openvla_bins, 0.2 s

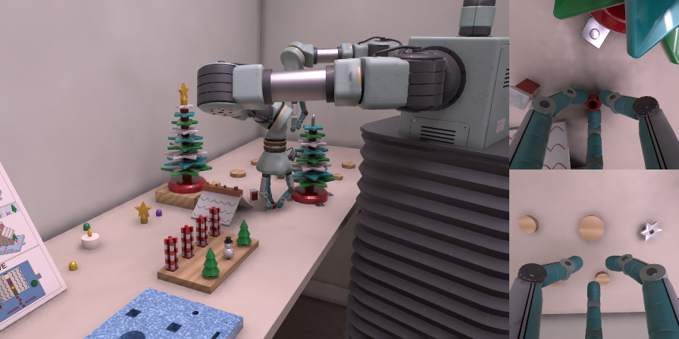R 130 -151 1488, -1 95 31, -85 15 -51, 34, tips 0 -25 147, 21 12 147, -22 12 147. L 51 91 1166, -1 95 30, 99 5 -13, 17, tips 0 15 146, 15 -8 147, -15 -8 146. Base. Camera 455, 1 -95 -30

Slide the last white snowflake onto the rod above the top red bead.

127 131 126 128 128 128 70 128 124 128 131 129 128 126 129 127 128 124 127 128 128 128 4 128 128 128 128 128 128 128 127 128 128 128 128
